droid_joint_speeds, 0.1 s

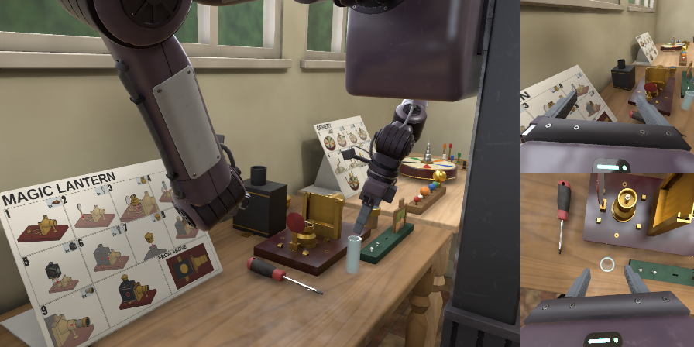R joints 45 66 -126 133 9 -60 -98, 195 -176 926, 27 6 -96, 23 -97 0, 62. L joints 49 76 -121 116 39 19 -147, 368 148 1053, 59 -78 -19, -80 -54 -26, 110. Torso joints 922. Base. Camera -179 750 1292, 57 -78 -25, -81 -59 2

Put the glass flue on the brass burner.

[-0.01, -0.01, 0.00, -0.04, 0.00, 0.04, 0.00, 0.43, 0.00, 0.00, 0.00, 0.00, 0.00, 0.00, 0.00, 0.00, 0.000, 0.000, 0.000, 0.00]
